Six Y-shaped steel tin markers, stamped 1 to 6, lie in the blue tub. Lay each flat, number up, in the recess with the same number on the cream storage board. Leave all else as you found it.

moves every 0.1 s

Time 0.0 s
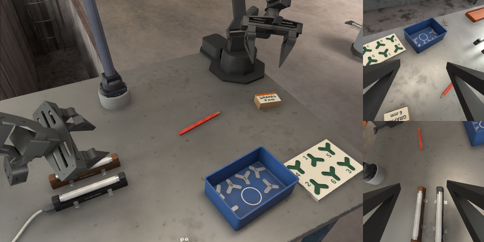C543 R456609351548570553549529418066 L551598404486570430402500519066

R502493500500500498500 L500495498498500500500
L499496495500501499500
L498498491502503499497
L495500482506507497500
L491501473509511496497
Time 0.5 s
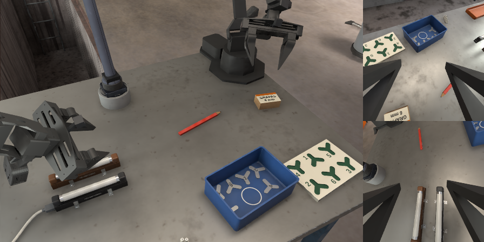C543 R456609351548570553549529418066 L551599403485573433402500522063

L488504464512515494500
L487506458513517493497
L487508454514518493500
L487509452513518492497
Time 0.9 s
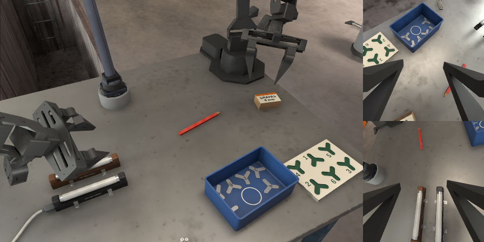C543 R456609351548570553549529418066 L547603391480583449408501538057

L486511450513519492500
L485512448512519491497
L485513446511519491500
L485513445509518491497
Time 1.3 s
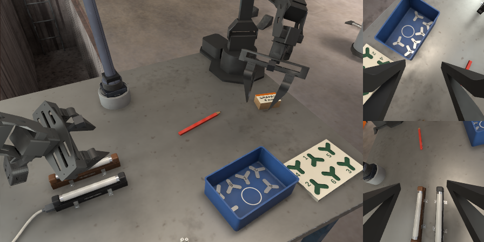C543 R456609351548570553549529418066 L543609376479592467418501557051

L485513446508518491500
L485513446507518491497
L484514447505517491500
L484515448504516491497
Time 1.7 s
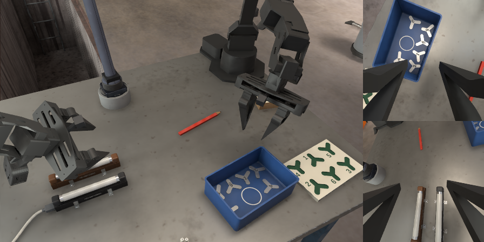C543 R456609351548570553549529418066 L538616359483597481431502572045

L485515451502514492500
L486513455501513493497
L488511460499511494500
L490508466498509494497
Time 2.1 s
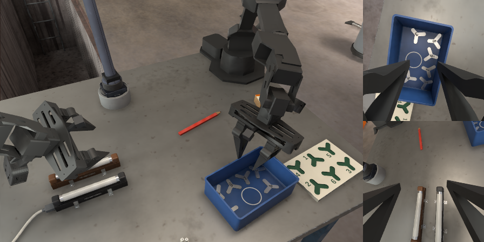C543 R456609351548570553549529418066 L534623345489599488442504582039

L491506471497507495500
L492503475497506496497
L493501478496505497500
L495498482496504498497
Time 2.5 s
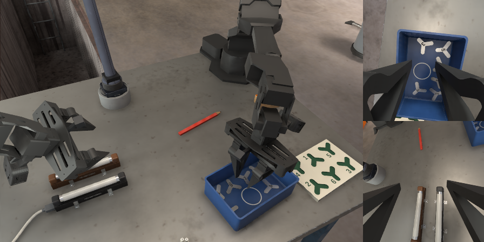C543 R456609351548570553549529418066 L532627338492599488448507585033

L497496486496503498500
L497494489
hold
hold
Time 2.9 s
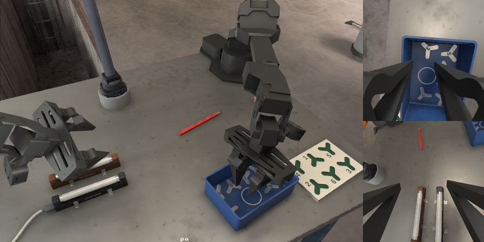C543 R456609351548570553549529418066 L531629334494599487450509586030

hold
L498490497
L498490497498501500489
L497495498
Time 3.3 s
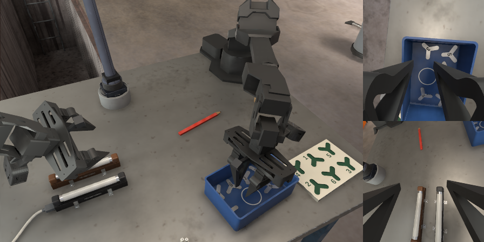C543 R456609351548570553549529418066 L531629334494599487450509586024

L495503500500501499500
L494515500502501498500
L493527501505501498500
L494532500504501499500
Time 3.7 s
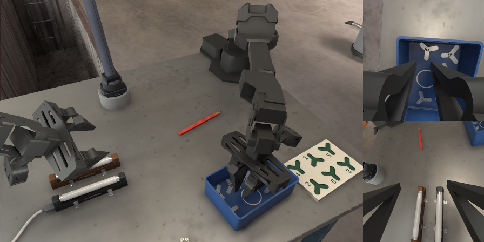C543 R456609351548570553549529418066 L531633334495599489451508587019

L494528496502501499500
L496524495500501500500
L497522496500501500500
L498515497499501500500
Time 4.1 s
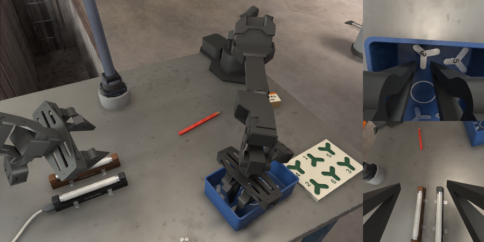C543 R456609351548570553549529418066 L529645334496600495452503588019

L499510498
L499505499
hold
hold
L499501499499501500480
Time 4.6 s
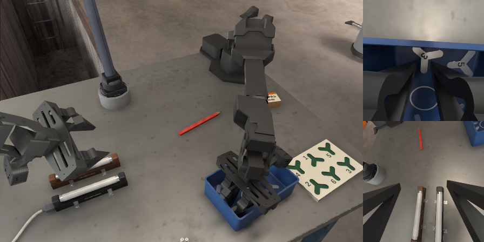C543 R456609351548570553549529418066 L529649334496600494452503588020

hold
hold
hold
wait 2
L504482500499500500500
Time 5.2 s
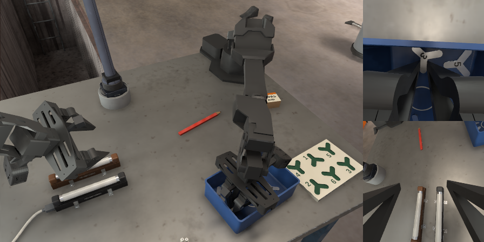C543 R456609351548570553549529418066 L529649334496600493453504588009

L506463501497500500500
L508441502494500501500
L511421502490499502500
L521413504488496502500
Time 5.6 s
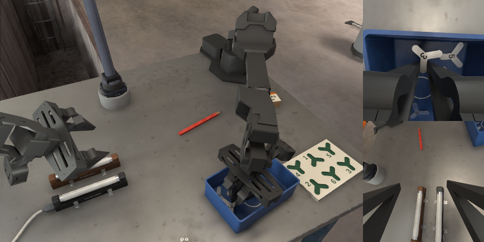C543 R456609351548570553549529418066 L530641335496600493453505588009

L534422511489492502500
L551445517492488502500
L564466523495485501500
L571481526497484501500
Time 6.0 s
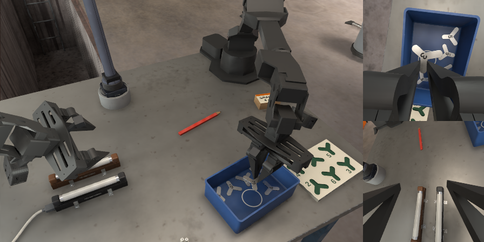C543 R456609351548570553549529418066 L543627340496599487445509583009

L573487528498483501500
L572488528498483501500
L571488529498483500500
L570489529498483500500
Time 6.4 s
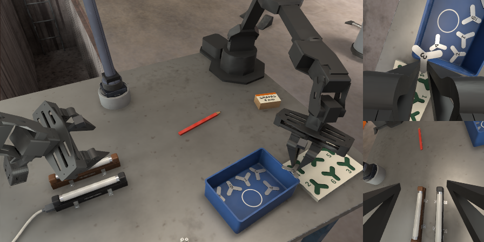C543 R456609351548570553549529418066 L563629349497599489432506573009

L570489529498483500500
L571490529498483499500
L572492529498483498500
L571499529499484498500
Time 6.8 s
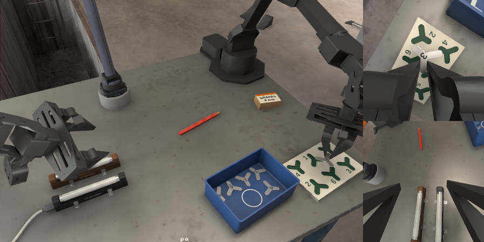C543 R456609351548570553549529418066 L585631359499600491420504559009

L566508528499485499500
L551516522499488500500
L534524514499492500500
L516526506
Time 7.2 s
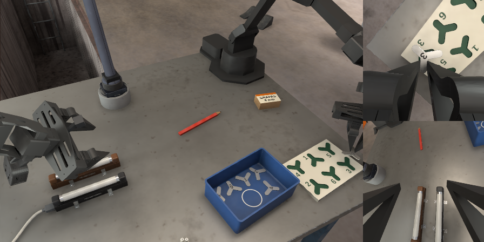C543 R456609351548570553549529418066 L607637369501600492410504544009

L504522501
L500512499
hold
hold
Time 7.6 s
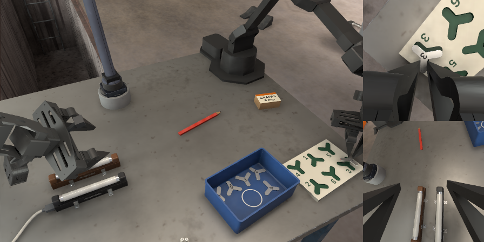C543 R456609351548570553549529418066 L608643369501600492410504543009

hold
L499499496498500500500
L498501494497500501500
L498502495498499501500
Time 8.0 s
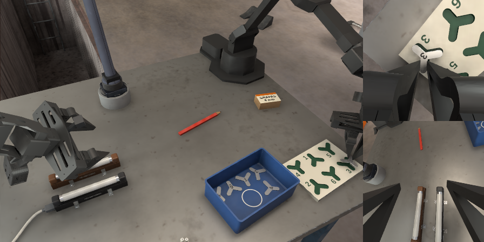C543 R456609351548570553549529418066 L608644368500600491410504543009

L498503496499500501500
L499502498
L499500497
L500498497499500500500
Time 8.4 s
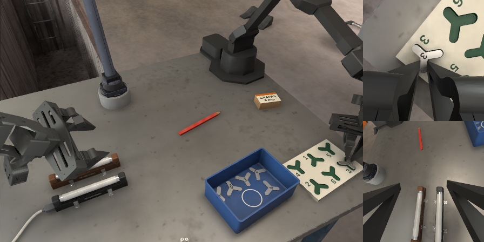C543 R456609351548570553549529418066 L608646368499600491410503543009

hold
hold
L500495497
L500495497499500500510
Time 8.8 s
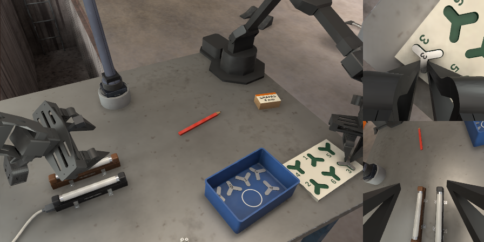C543 R456609351548570553549529418066 L607646369499600492410503543010

L500495497499500500505
hold
hold
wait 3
L499479494497502499505
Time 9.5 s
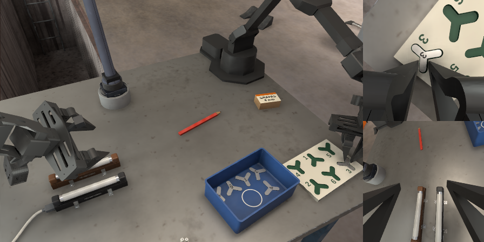C543 R456609351548570553549529418066 L607646369499600492410502543014

L496465492496504498500
L487447490496509498500
L477432486495514498500
L462432483495521499500
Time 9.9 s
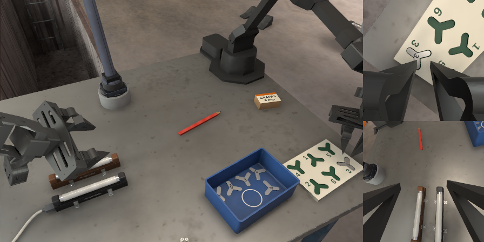C543 R456609351548570553549529418066 L604639368498600494413501549019

L449444481497528499500
L440462479498532501500
L435475478500534501500
L434480478500535502500
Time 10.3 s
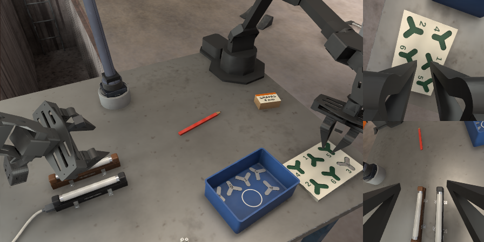C543 R456609351548570553549529418066 L584629363494600497438499578019

L434484479500535503500
L434488480500535504500
L434487480499534504500
L434486480498534504500
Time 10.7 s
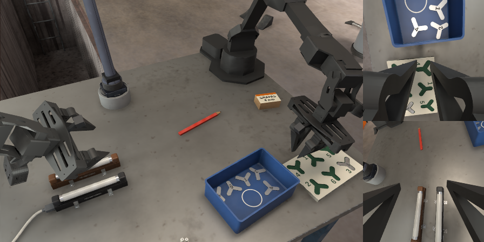C543 R456609351548570553549529418066 L564627357490599502473495596019

L433486480498534505500
L435487480498534506500
L438490482498532506500
L447496485498528505500
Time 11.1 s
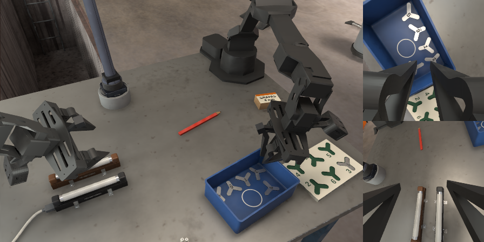C543 R456609351548570553549529418066 L543626352485599507512495599019

L457502487498523504500
L469505489497516503500
L481505490497510502500
L490501492
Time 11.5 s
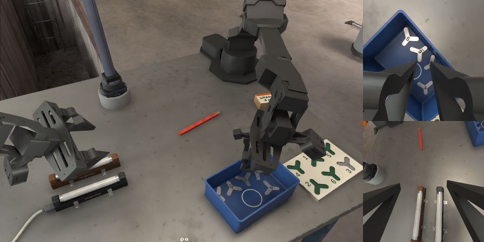C543 R456609351548570553549529418066 L534630349484598510530495595019

hold
L497494495
hold
hold
L500498493
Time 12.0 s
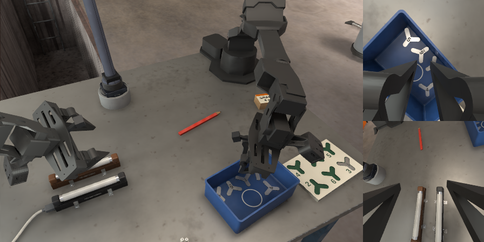C543 R456609351548570553549529418066 L533631349484598510530495595019

L503506491498500501500
L504519492
L504527495499500501500
L501531498
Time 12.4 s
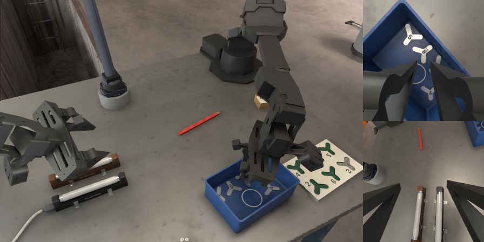C543 R456609351548570553549529418066 L534636347484598509530496595019

L497530501
L496525501
L495519500499501501500
L495513499
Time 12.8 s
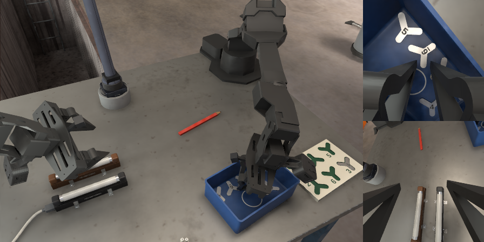C543 R456609351548570553549529418066 L534647348484598510530495595019

L496507499
hold
L497500499
hold
hold
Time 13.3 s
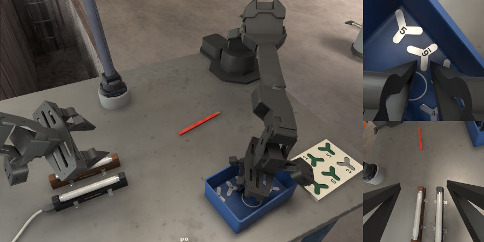C543 R456609351548570553549529418066 L534648347483598510530496595018

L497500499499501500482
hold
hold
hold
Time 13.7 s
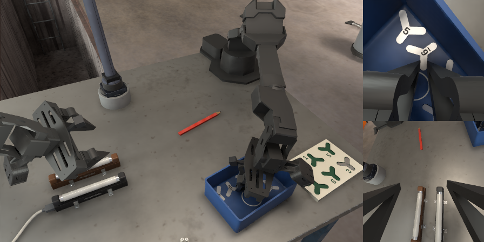C543 R456609351548570553549529418066 L534649347483598509531496595009

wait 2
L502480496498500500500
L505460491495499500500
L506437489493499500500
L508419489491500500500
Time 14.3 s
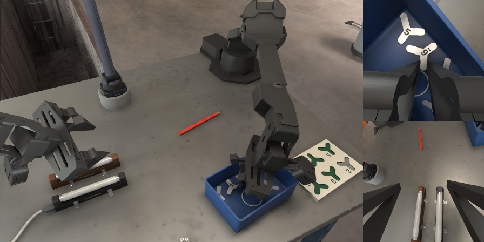C543 R456609351548570553549529418066 L534645347483598510531495595009

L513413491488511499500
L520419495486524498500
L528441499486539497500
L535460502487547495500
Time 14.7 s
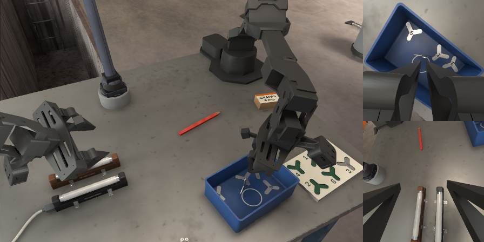C543 R456609351548570553549529418066 L538629346485599506546501589008

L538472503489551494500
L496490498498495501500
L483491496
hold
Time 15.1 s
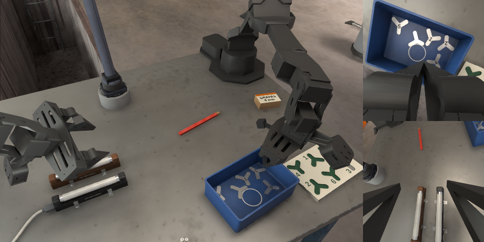C543 R456609351548570553549529418066 L544625346489599504564504577000

hold
hold
L500489496496499500518
L500487495494499500500
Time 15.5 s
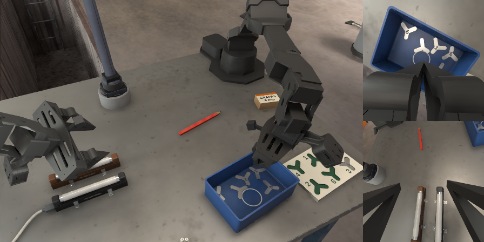C543 R456609351548570553549529418066 L540625346487599504561504579000

L501490495
L501492497495500500500
L501489498
hold
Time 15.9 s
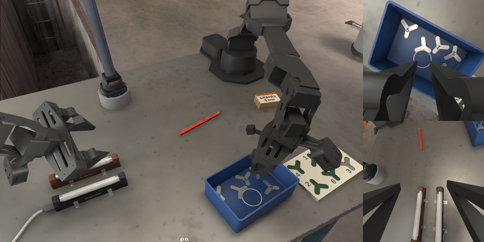C543 R456609351548570553549529418066 L540628345487599503561505579018

hold
hold
L502481501496506499500
L504481505496514497500
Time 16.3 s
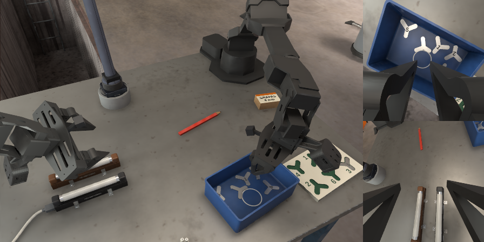C543 R456609351548570553549529418066 L540629346488599503562505578018

L507481510497528495500
L509479514498539492500
L510480518500547491500
L511480520502550491500
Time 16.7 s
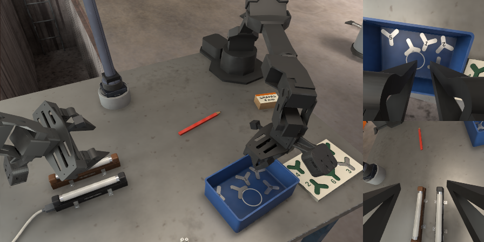C543 R456609351548570553549529418066 L543629350496600508587499549018

L510481518503546493500
L509481515503538494500
L507482511502528496500
L504482507500519497500
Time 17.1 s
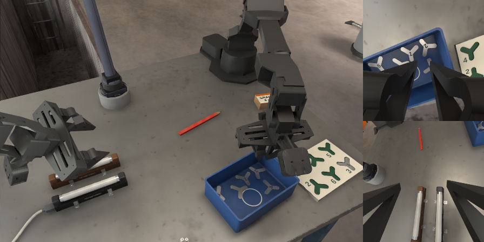C543 R456609351548570553549529418066 L547629355508599514600492503018

L502482504498511498500
L501481501497505499500
hold
hold
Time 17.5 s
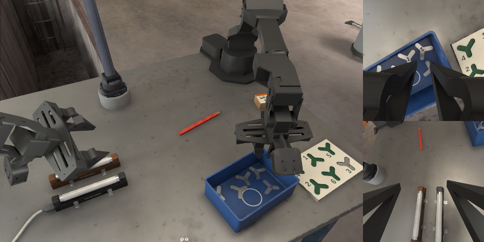C543 R456609351548570553549529418066 L547630357511598516599490494018

L500495497497501500500
L500510496498500499500
L500523496
L500533498499501499500
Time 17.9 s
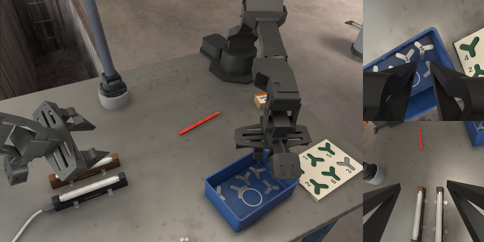C543 R456609351548570553549529418066 L547634356511598515599490494018

L500533499
L500529500
L500524500
L499519500
